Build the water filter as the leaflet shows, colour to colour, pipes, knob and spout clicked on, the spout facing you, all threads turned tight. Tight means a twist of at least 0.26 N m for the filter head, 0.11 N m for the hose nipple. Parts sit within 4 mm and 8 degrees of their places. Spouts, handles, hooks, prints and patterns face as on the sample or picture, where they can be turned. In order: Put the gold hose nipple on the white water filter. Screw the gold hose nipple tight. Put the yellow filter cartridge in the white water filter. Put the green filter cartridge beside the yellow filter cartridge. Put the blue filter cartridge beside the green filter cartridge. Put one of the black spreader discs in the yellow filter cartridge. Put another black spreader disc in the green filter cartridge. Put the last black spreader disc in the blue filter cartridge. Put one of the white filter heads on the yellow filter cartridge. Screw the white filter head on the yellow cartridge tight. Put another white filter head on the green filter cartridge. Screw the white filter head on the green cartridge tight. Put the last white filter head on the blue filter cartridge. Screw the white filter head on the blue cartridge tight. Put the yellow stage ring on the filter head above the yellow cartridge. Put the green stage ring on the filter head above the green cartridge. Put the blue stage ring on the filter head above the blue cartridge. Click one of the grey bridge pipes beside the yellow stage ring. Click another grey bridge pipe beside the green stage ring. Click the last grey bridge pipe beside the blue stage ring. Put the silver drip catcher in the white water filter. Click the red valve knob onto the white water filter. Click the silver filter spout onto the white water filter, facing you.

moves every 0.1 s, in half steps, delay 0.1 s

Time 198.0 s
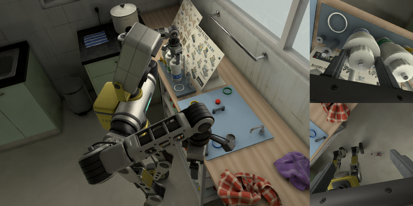C547 R507674344500600500472500404110e440638327 L502745564500600500459500591058e431689550

L499500498500458500500e497506499
L500500500500418500500
L500500500499398498500e500502500
L500500500499394498500
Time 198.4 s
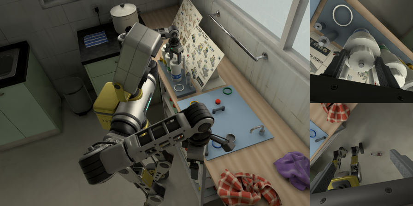C547 R507674344500600500472500404110e440637326 L502745564500600500420500559058e431689550

L500500500500394500500e500500500
L500500500500396500500
L500500500500396500500
L500500500500394500500e500496500
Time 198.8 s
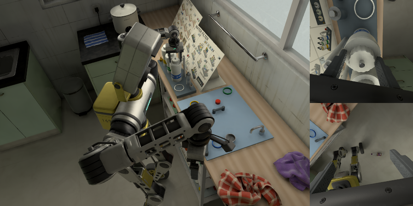C547 R507674344500600500472500404110e440638327 L502745564500600500401500485058e431688550

L500500500499394498500
L500500500499396498500e502496499
L500500500498396501500e500496500
L500500500498396501500
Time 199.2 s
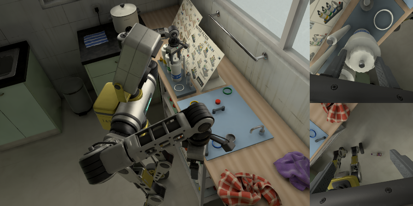C547 R507674344500600500472500404110e440639327 L502745564500600500441500419058e431688550

L500500500500396500500e503498501
L500500500500394500500
L500500500500394500500e500496500
L500500500500396500500
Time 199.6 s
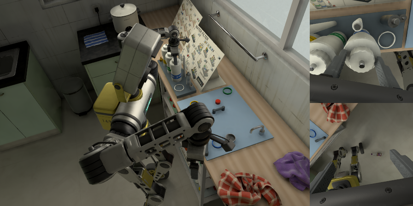C547 R507674344500600500472500404110e440638327 L502745564500600500505500400058e431687550

L500500500500396500500e497496499
L500500500500394500500
L500500500500394500500e500498500
L499500498500396500500
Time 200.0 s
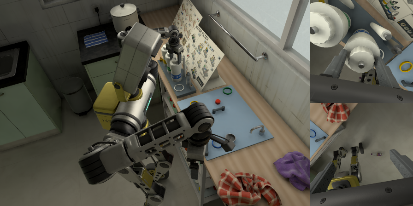C547 R507674344500600500472500404110e440638327 L502745564500600500581500441058e431686550

L500500500500396500500e500498500
L500500500500394500500
L500500500500394500500
L500500500500396500500e500496500
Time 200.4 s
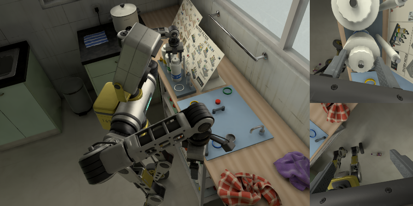C547 R507674344500600500472500404110e440638327 L502745564500600500599500515058e431684550

L500500500500396500500
L500500500499402498500
L500500500500438500500
hold
